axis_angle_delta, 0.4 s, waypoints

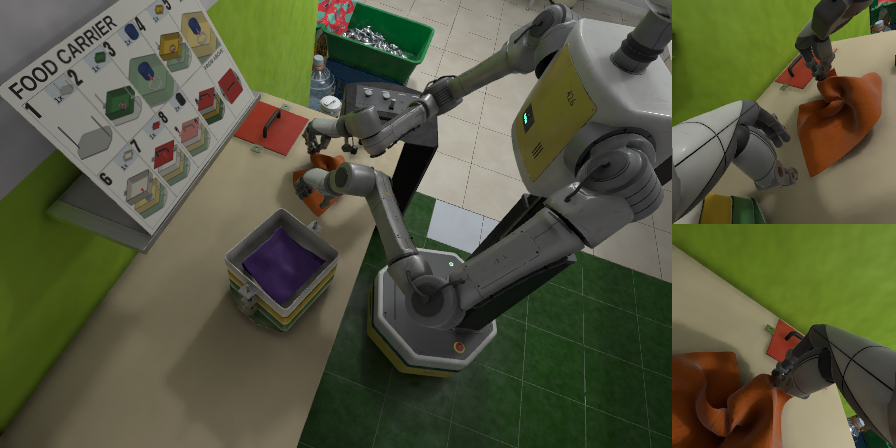R 629 -194 877, 16 -7 -98, 92 -35 18, 0, tips 18 45 134, 26 55 136, 6 59 134, -11 51 131. L 600 18 902, 2 -1 -100, -80 60 -2, 42, tips 14 -22 134, 25 -80 135, 7 -80 135, -11 -80 132. Base. Camera 612 706 1817, -7 -55 -83, -99 -8 14

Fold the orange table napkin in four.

right position: 0.4 -0.1 -0.2; rotation: 0.55 0.34 0.76 0.3; gripper: 1.6; thumb: -0.2 -1.2 0.0; index: -0.1 1.2 0.0; middle: 0.0 0.9 0.1; ring: 0.0 1.4 0.0
left position: -0.1 -0.1 -0.3; rotation: 0.83 0.43 0.36 0.3; gripper: 4.1; thumb: 0.0 0.0 0.0; index: 0.0 0.0 0.0; middle: 0.0 0.0 0.0; ring: 0.0 0.0 0.0
base: 0.0 0.0 0.0
